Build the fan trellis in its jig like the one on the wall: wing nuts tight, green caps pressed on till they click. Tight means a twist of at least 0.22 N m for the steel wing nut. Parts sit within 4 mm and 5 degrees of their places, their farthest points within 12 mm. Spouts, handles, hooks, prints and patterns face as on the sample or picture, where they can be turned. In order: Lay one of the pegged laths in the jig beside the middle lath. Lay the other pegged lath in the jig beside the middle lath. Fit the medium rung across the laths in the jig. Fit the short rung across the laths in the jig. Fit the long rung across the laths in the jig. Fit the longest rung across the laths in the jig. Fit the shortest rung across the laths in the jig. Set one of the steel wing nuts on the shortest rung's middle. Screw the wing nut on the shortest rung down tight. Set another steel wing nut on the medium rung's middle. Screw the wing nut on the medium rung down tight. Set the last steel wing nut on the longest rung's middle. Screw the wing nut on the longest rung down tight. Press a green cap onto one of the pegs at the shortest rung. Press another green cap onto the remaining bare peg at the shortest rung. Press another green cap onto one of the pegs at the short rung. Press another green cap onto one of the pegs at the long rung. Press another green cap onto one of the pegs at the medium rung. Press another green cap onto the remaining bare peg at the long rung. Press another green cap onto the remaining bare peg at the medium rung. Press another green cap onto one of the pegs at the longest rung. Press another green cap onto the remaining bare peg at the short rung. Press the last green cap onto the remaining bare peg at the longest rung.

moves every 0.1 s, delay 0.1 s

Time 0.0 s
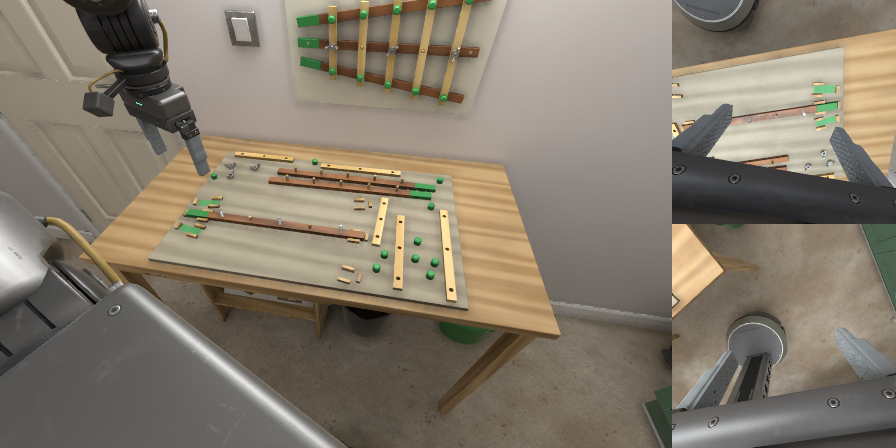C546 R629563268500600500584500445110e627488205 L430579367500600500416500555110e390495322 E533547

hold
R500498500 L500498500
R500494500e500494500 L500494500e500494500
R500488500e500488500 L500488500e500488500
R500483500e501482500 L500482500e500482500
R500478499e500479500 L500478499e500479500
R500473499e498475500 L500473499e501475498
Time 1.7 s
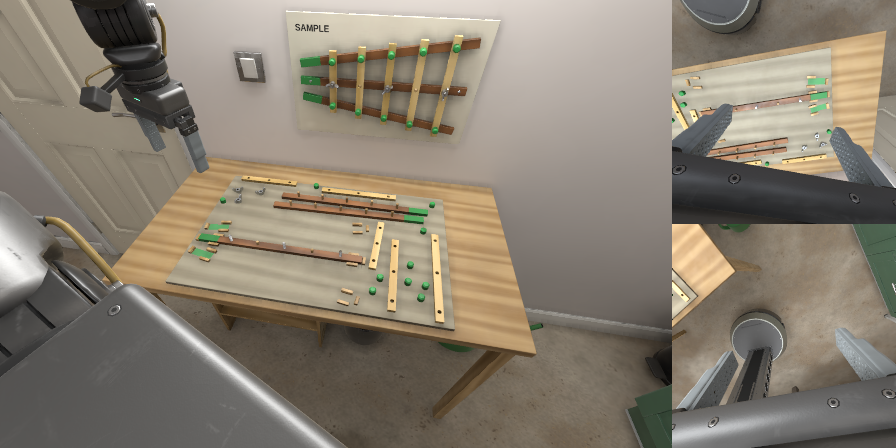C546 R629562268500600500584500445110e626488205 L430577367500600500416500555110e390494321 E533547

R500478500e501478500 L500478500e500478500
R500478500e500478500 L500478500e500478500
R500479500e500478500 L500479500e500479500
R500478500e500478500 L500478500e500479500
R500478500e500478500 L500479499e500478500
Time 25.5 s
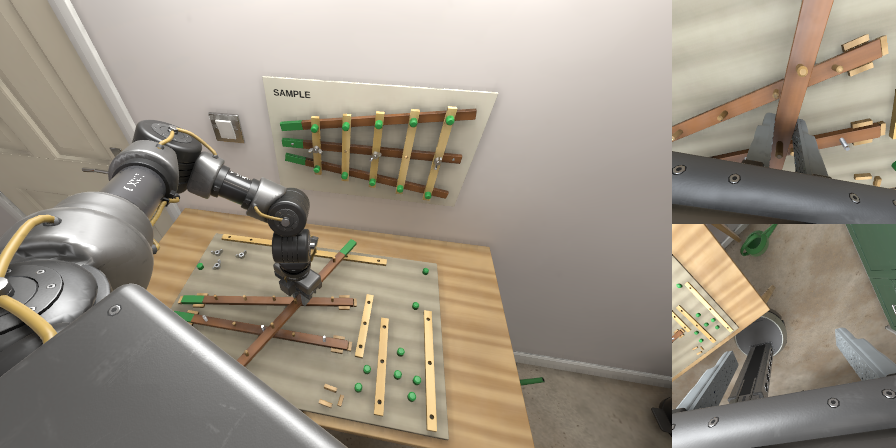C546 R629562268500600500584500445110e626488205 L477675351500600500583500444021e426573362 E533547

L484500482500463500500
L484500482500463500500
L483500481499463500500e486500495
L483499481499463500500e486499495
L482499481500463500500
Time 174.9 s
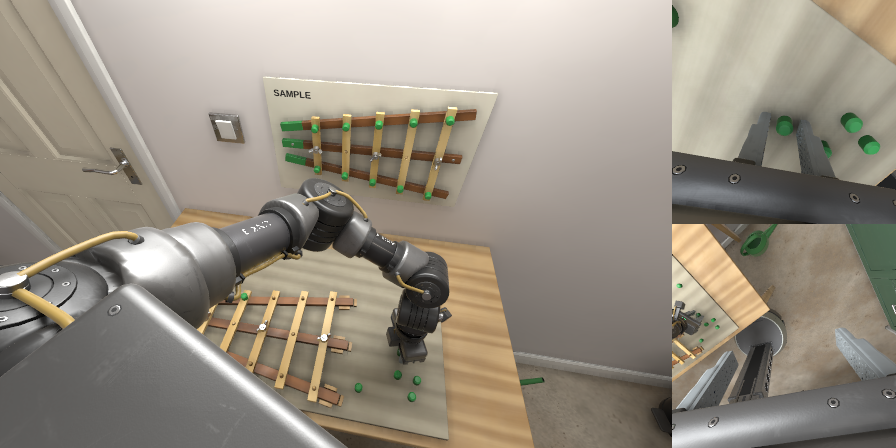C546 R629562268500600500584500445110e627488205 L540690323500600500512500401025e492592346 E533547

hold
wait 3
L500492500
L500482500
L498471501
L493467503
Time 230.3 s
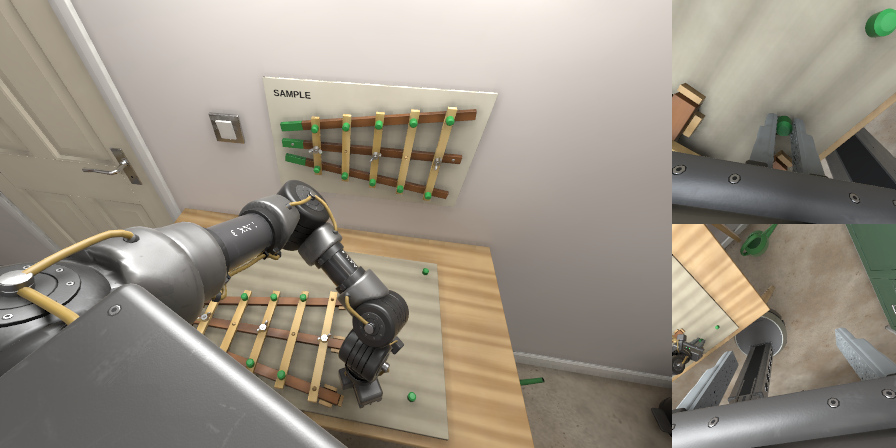C546 R629562268500600500584500445110e627488205 L513690303500600500529500404017e481595349 E533547

L499484500
L499474500e508481506
L495470499e508477508
L480472499
L462479498e488484511
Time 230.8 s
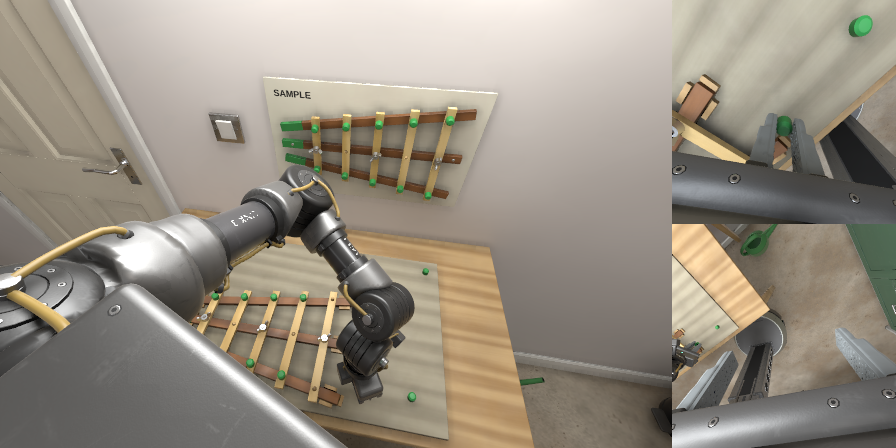C546 R629562268500600500584500445110e626488205 L511680302501600500529500404017e483589352 E533547

L450490497e481489512
L447498497e475497510
L458502498
L474501499
L488500499
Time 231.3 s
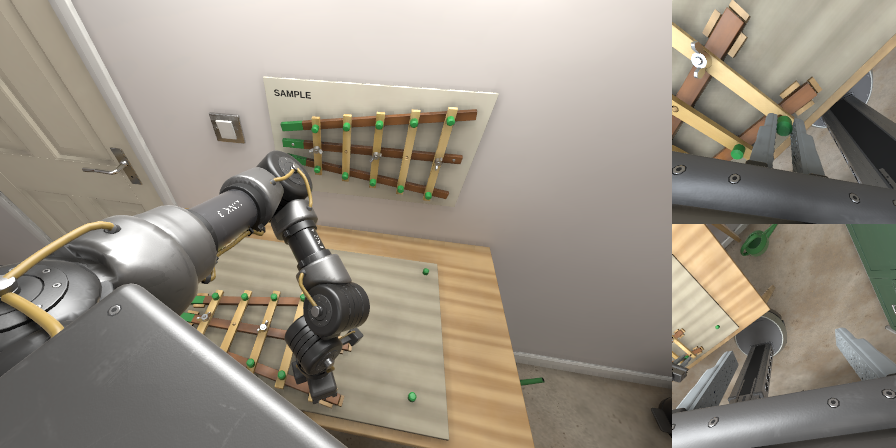C546 R629562268500600500584500445110e627488205 L490676301501600500529499404017e474585357 E533547

hold
hold
hold
hold
L500506500
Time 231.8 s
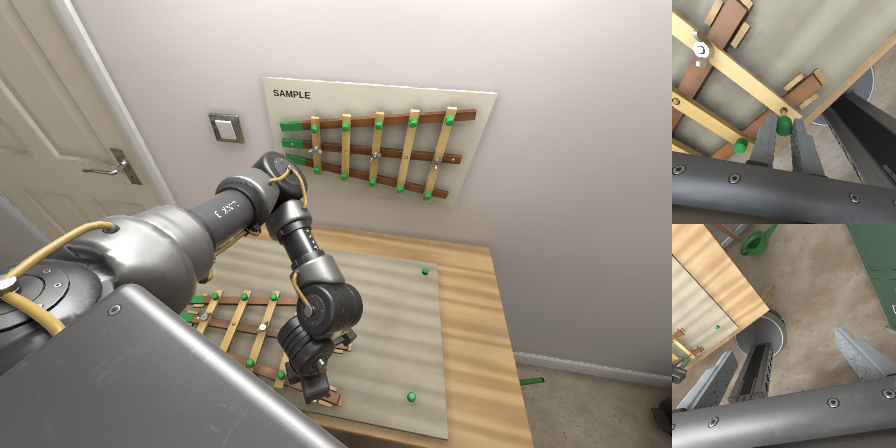C546 R629562268500600500584500445110e626488205 L488676301500600500529500404017e471586357 E533547

L500512500
L500517500
L500517500
L500516500
L500514501
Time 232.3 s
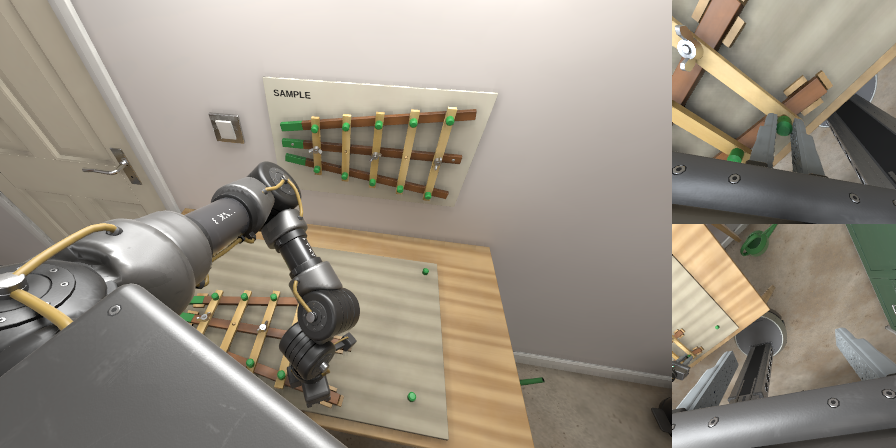C546 R629562268500600500584500445110e626488205 L488683301500600500529500404017e468590356 E533547

L499512500
L500512500
hold
L500509500500500500500
hold
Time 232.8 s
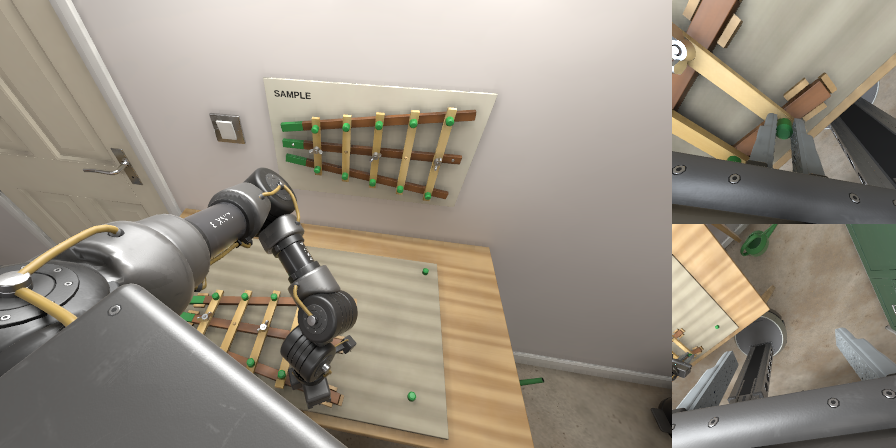C546 R629562268500600500584500445110e627488206 L488686302500600500529500404017e466593356 E533547

hold
L500506500
L500502500
L500498500
L500495500
hold
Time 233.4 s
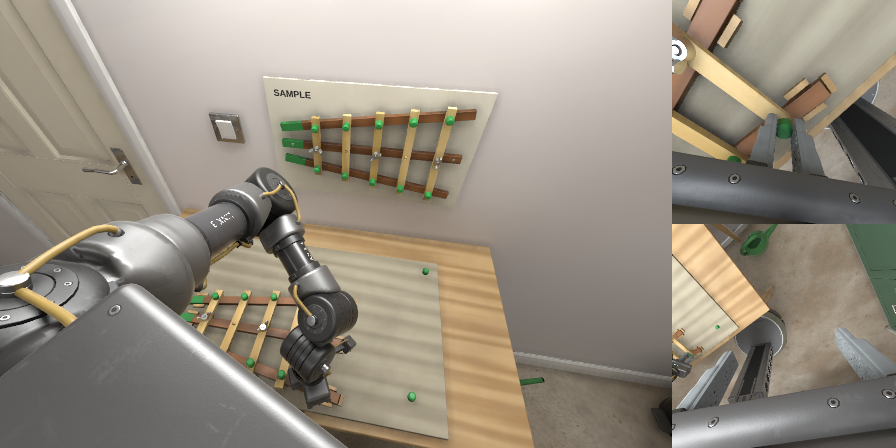C546 R629562268500600500584500445110e627488205 L488685302500600500529500404017e466593356 E533547

hold
hold
hold
hold
L500496500
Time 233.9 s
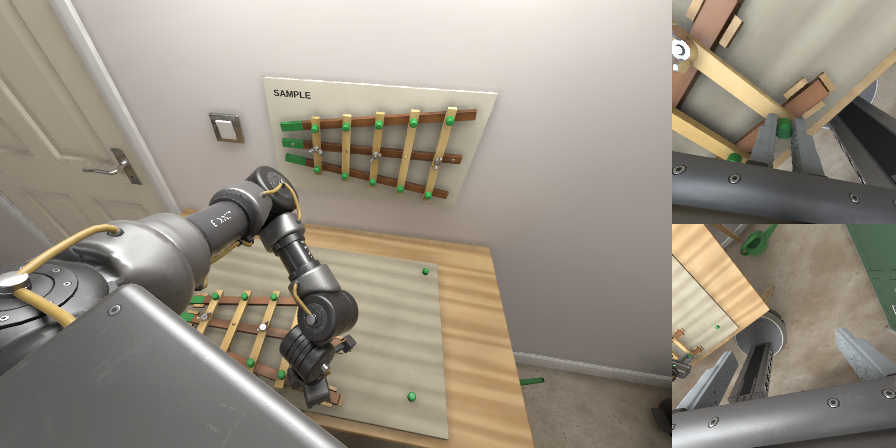C546 R629562268500600500584500445110e627488205 L488684301500600500529500404017e467592356 E533547

L499494500
L500497500
L500504500
L500507500
L499507500500500500513
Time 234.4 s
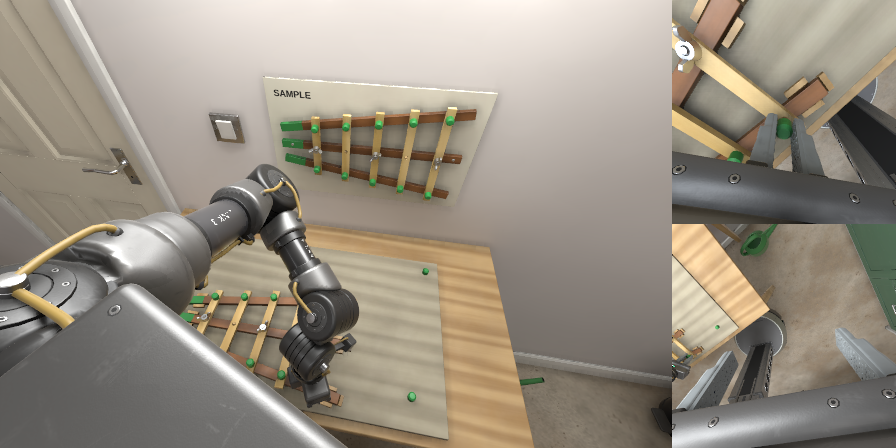C546 R629562268500600500584500445110e627488205 L488684302500600500529500404017e467592356 E533547

hold
L500502500
hold
L500499499
L500495499
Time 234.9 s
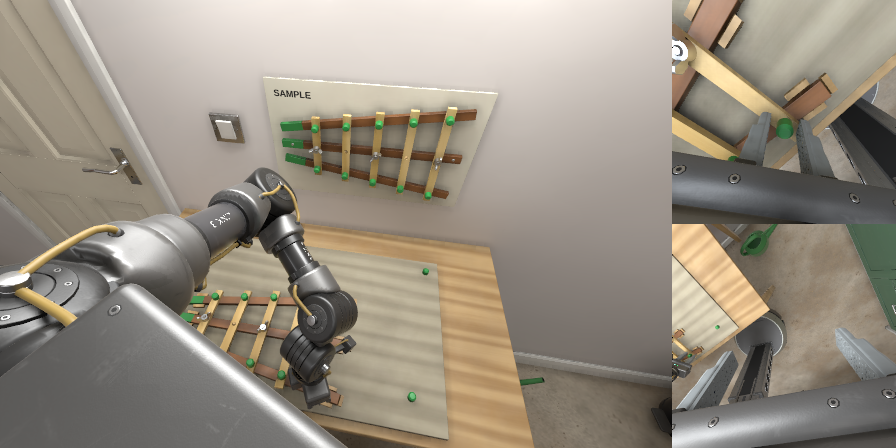C546 R629562268500600500584500445110e627488205 L488686302500600500529500404030e466593355 E533547

L500490500
L500487501
L500487500
L500492500
hold
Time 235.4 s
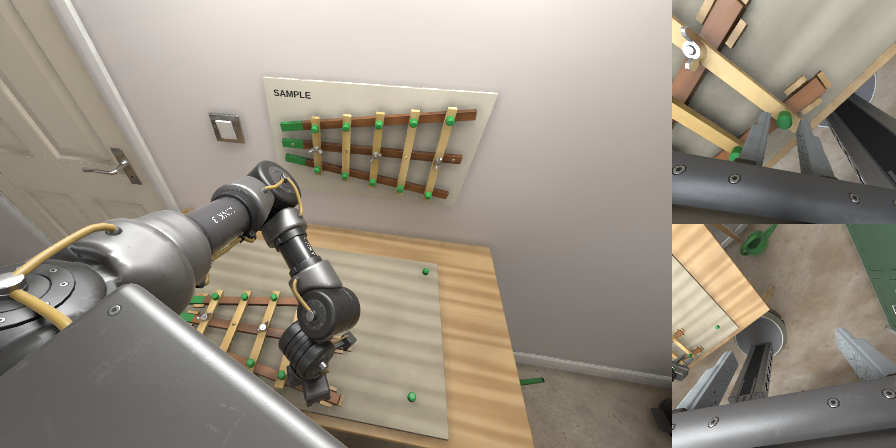C546 R629562268500600500584500445110e627488205 L488680301500600500529500404030e468590356 E533547

hold
L499500500500500500470
hold
hold
hold
hold
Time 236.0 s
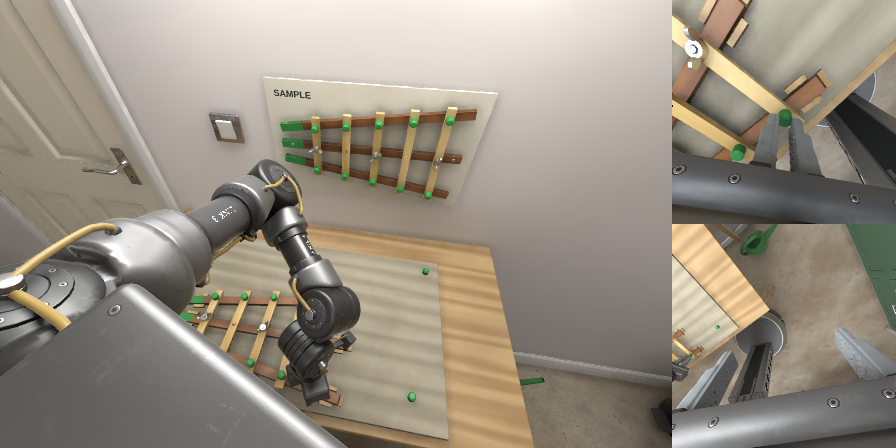C546 R629562268500600500584500445110e627488205 L487680301500600500529500404006e468589357 E533547

hold
L500501500
L500505500
L500510500
L500512500
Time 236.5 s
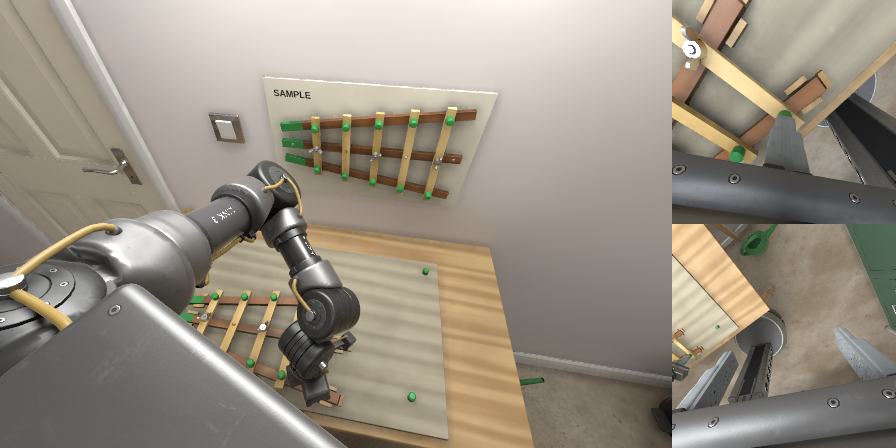C546 R629562268500600500584500445110e627488205 L488681302500600500529500404000e468590356 E533547

L500514500
L500515500
hold
hold
hold
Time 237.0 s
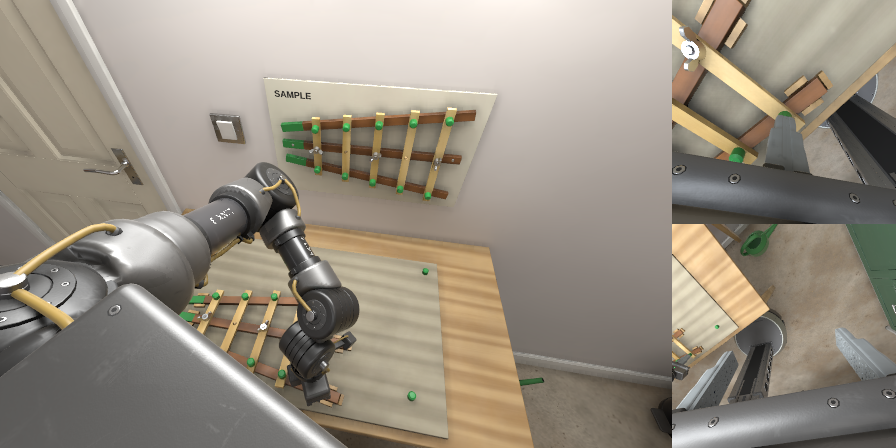C546 R629562268500600500584500445110e627488206 L488682303500600500529500404000e467591357 E533547

hold
L500510499
L500505499
L500501500
L500497500500500500530
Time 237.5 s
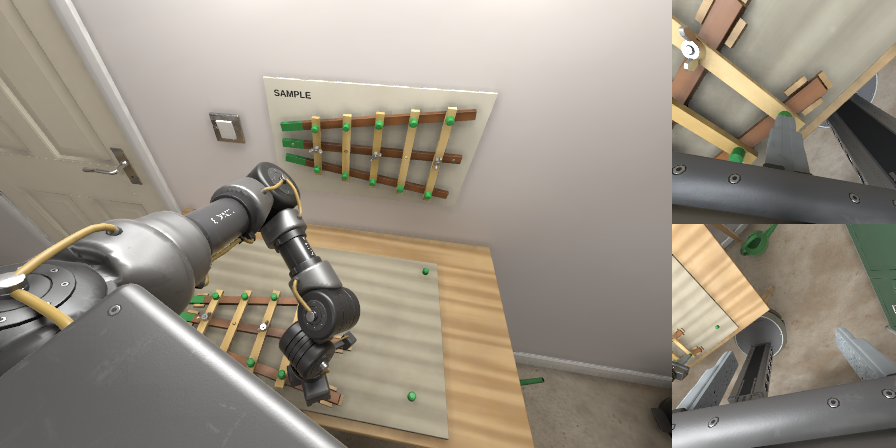C546 R629562268500600500584500445110e627488205 L488681302500600500529500404000e468591357 E533547

L500496499
hold
hold
hold
hold
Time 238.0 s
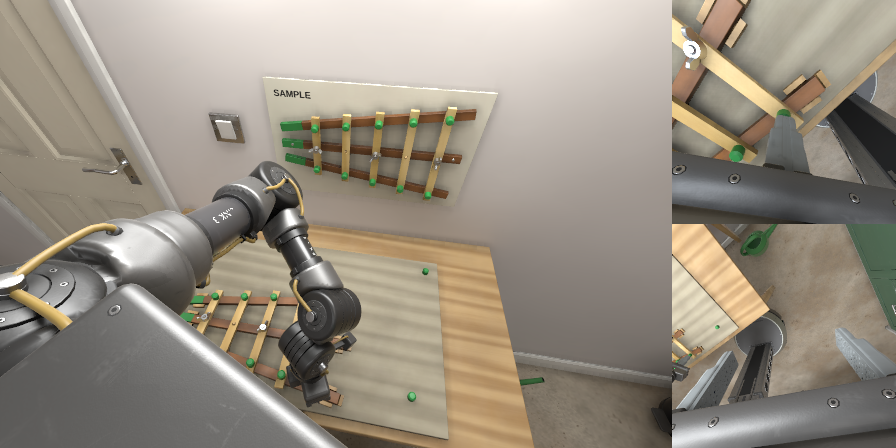C546 R629562268500600500584500445110e626488205 L488680301500600500529500404000e469590356 E533547

hold
hold
L500501500
L500504500e499501500
L500508500e497504499
